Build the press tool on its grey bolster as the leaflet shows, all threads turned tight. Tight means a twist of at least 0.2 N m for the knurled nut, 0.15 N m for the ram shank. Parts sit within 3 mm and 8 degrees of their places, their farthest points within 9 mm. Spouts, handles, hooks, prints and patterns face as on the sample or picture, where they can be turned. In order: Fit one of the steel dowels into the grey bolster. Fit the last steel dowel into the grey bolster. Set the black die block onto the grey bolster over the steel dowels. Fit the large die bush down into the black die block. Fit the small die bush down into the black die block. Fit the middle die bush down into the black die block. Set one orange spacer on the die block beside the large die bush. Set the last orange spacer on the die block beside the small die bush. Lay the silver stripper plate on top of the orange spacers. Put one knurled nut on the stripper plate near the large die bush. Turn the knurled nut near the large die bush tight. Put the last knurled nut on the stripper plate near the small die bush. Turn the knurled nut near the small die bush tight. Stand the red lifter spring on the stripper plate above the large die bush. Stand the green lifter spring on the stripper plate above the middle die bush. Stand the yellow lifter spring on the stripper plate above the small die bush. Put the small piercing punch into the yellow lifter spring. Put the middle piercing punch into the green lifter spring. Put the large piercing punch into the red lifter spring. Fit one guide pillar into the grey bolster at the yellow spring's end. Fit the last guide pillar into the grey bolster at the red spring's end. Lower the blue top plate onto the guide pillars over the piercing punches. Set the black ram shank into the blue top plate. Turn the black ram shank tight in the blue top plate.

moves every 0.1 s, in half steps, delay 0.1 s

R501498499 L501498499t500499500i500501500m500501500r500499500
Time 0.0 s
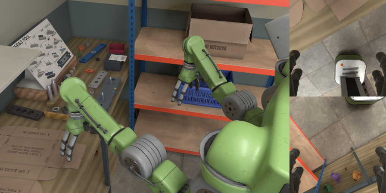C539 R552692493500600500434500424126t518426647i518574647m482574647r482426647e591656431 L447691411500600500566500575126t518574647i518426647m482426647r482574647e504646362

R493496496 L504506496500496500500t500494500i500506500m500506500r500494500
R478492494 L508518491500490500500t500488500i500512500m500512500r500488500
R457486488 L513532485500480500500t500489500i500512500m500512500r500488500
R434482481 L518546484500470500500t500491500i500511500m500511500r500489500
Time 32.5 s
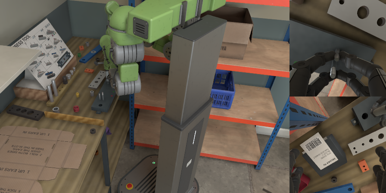C539 R453703628500600500436500423126t518426647i518574647m482574647r482426647e511660580 L451737585501600500486500599002t519508646i518490647m482495645r482505645e474683511

Lt500492497i500514494m500510496r500490496
L501500499t500502500i500499500m500509496r500491496
hold
Li500499500
Lt500502500i500498500
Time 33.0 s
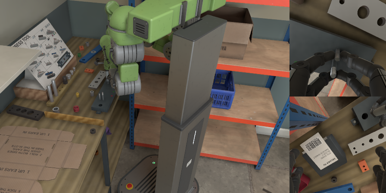C539 R453703628500600500436500423126t518426647i518574647m482574647r482426647e511661580 L451737585501600500486500599008t519511646i518487647m482494645r482506645e474683511

Lt500502500
Lt500502500
Lt500502500i500498500
Lt500503500
hold
Li500498500
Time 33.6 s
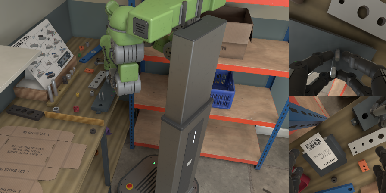C539 R453703628500600500436500423126t518426647i518574647m482574647r482426647e511660580 L451737585501600500486500599013t519514646i518485647m482494645r482506645e474683511

Lt500501501
hold
Lt500501500
L500496497
L500484497
L500470497
L501464499
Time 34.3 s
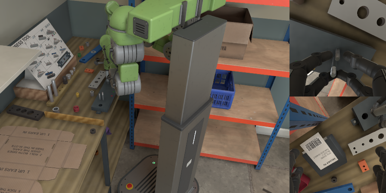C539 R453703628500600500436500423126t518426647i518574647m482574647r482426647e511660580 L451735585501600500486500599017t519516647i518484647m482494645r482506645e474682511

L501466499
L501478499
hold
hold
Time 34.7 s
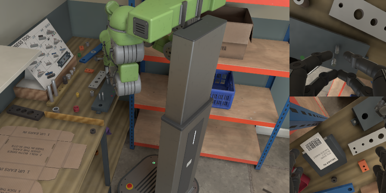C539 R453703628500600500436500423126t518426647i518574647m482574647r482426647e511660580 L451729585501600500486500599017t519516647i518484647m482494645r482506645e473680512

R500488497 L498484496t500498500i500502499m500491501r500509501
R501474496 L494468489
R503454497 L478452474i500502500
R503440497e497450503 L460448457e493490493
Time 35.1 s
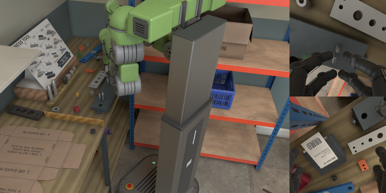C539 R453700628500600500436500423126t518426647i518574647m482574647r482426647e510657580 L450725583501600500486500599014t519515647i518485646m482488646r482512646e473678511

R501432496 L444454442
R498434496 L433464431
R500450497 L427470426
R501464499 L427470426499500501500
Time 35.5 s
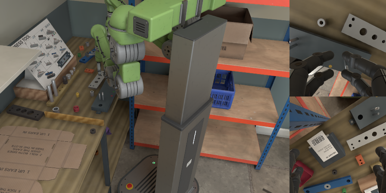C539 R453687628500600500436500423126t518426647i518574647m482574647r482426647e510646580 L438716571501600501486500599013t519514646i518486647m482486646r482515646e469676504

R501482499 L427472426
L427472426
L430472426
L431472427
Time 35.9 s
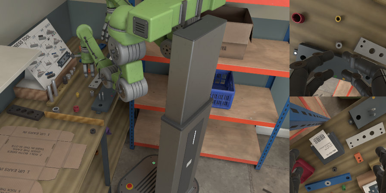C539 R453683628500600500436500423126t518426647i518574647m482574647r482426647e510645580 L422710556501600501486500599013t519514646i518486647m482485646r482515646e466671496

L433472431
L440476438
L455482452
L469486468
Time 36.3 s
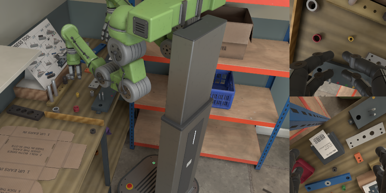C539 R453683628500600500436500423126t518426647i518574647m482574647r482426647e510645580 L408705542501600500486500599013t519514646i518486647m482485646r482515646e462666493

L487492485
hold
hold
hold
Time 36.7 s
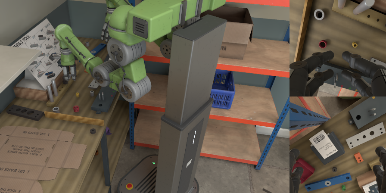C539 R453683628500600500436500423126t518426647i518574647m482574647r482426647e510645580 L405703539500600500486500599013t519514646i518486647m482485646r482515646e461665492

hold
hold
R503500497e497510503 L501502499e499500501
R503510497e497518503 L501510499e499510501
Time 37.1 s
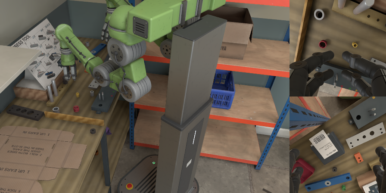C539 R453684628500600500436500423126t518426647i518574647m482574647r482426647e510645580 L405704539500600500486500599013t519514646i518486647m482485646r482515646e461665492

R501524499e497526503 L501522499e499524501
R501536499e499536501 L501534499e499534501
R501544499e499544501 L501546499e500544500
R501548499e499548501 L501550499e499548501
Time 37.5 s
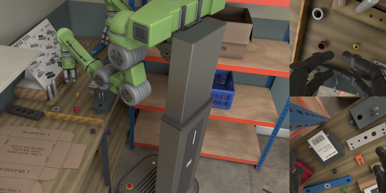C539 R453690628500600500436500423126t518426647i518574647m482574647r482426647e510650580 L405709539500600500486500599013t519514646i518486647m482485646r482515646e461670492

R501546499e499548501 L501546499e499548501
R501544499e499548501 L501544499e499546501
R503546497e499548501 L501544499e499548501
R503544497e499546501 L503544497e499548501
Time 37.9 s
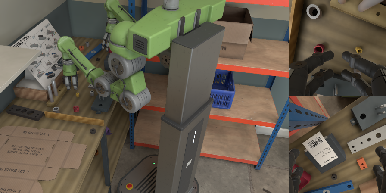C539 R453701628500600500436500423126t518426647i518574647m482574647r482426647e510663580 L405721539500600500486500599013t519514646i518486647m482485646r482515646e461683492

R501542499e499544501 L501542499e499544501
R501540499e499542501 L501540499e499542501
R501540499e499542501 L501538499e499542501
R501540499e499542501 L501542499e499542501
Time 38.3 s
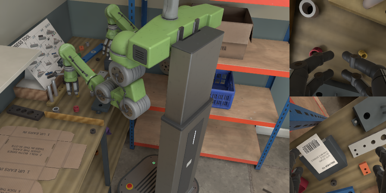C539 R453711627500600500436500423126t518426647i518574647m482574647r482426647e510672580 L405731539500600500486500599013t519514646i518486647m482485646r482515646e461692492

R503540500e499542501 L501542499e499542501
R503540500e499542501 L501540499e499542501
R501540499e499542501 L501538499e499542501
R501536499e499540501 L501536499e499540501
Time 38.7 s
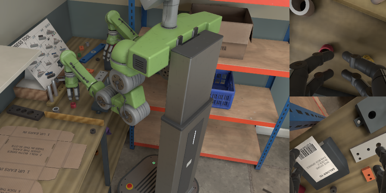C539 R453720628500600500436500423126t518426647i518574647m482574647r482426647e510681580 L405740539500600500486500599013t519514646i518486647m482485646r482515646e461701492

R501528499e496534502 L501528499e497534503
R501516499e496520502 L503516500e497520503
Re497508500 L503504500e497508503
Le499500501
